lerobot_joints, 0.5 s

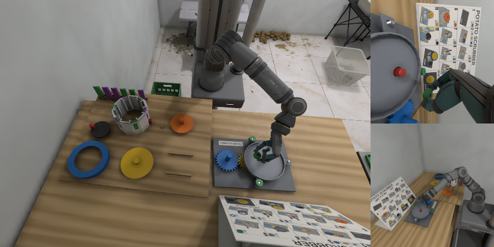R joints 2 35 51 91 -84 71 51, 537 174 954, 13 -61 -78, 98 20 0, 13, tips 12 22 104, 12 56 105, 5 38 52. Torso joints 479. Base. Camera 830 -87 1621, -53 -4 -85, -8 100 0
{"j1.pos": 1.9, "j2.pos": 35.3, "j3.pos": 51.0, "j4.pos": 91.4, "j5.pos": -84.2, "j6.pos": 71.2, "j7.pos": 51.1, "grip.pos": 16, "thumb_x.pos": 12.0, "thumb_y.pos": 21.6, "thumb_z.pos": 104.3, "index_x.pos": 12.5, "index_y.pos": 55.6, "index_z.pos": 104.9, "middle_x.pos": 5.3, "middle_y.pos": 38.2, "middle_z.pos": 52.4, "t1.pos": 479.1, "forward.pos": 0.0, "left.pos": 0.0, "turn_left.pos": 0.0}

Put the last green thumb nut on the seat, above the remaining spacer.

{"j1.pos": -25.7, "j2.pos": 56.0, "j3.pos": 45.2, "j4.pos": 61.1, "j5.pos": -88.9, "j6.pos": 83.7, "j7.pos": 49.5, "grip.pos": 0, "thumb_x.pos": 13.2, "thumb_y.pos": 34.7, "thumb_z.pos": 101.2, "index_x.pos": 15.2, "index_y.pos": 43.3, "index_z.pos": 101.1, "middle_x.pos": 5.3, "middle_y.pos": 38.2, "middle_z.pos": 52.3, "t1.pos": 478.8, "forward.pos": 0.0, "left.pos": 0.0, "turn_left.pos": 0.0}
